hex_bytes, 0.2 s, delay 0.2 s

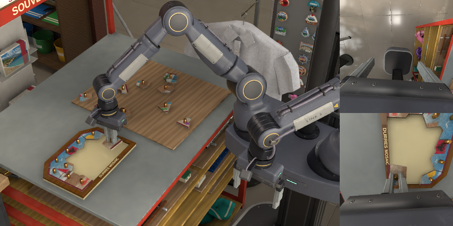R -219 1198 1325, 0 100 0, -89 0 46, 11. L 216 1045 935, 0 100 0, -78 0 62, 110. Base. Camera 1281, -1 63 77, 100 1 0

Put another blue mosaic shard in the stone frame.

9CE85087A8097E677FFEE800800800800800800000800800800
